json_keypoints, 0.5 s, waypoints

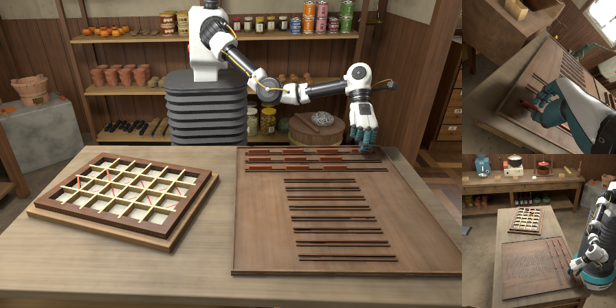R 491 -644 35, 0 0 -100, -8 -100 0, 13, tips 15 31 125, 21 60 125, 4 59 125, -9 38 59, -21 38 55. Base. Camera 49 -1523 531, 2 87 -50, 100 -4 -3
{"arm": {"points": [491.6, -644.6, 155.1, 492.7, -627.7, 35.2, 490.1, -661.1, 35.1], "thumb": [15.2, 31.1, 124.6], "index": [21.4, 59.7, 125.2], "middle": [3.9, 59.5, 125.4], "ring": [-9.4, 38.0, 58.6], "little": [-20.9, 37.8, 54.5]}, "base": [0.0, 0.0, 0.000]}

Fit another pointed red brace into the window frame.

{"arm": {"points": [491.2, -644.4, 148.4, 492.0, -633.5, 28.4, 490.3, -655.1, 28.4], "thumb": [15.2, 38.1, 124.6], "index": [21.4, 55.7, 125.2], "middle": [3.9, 53.5, 123.4], "ring": [-9.5, 38.0, 58.7], "little": [-20.3, 38.1, 54.7]}}
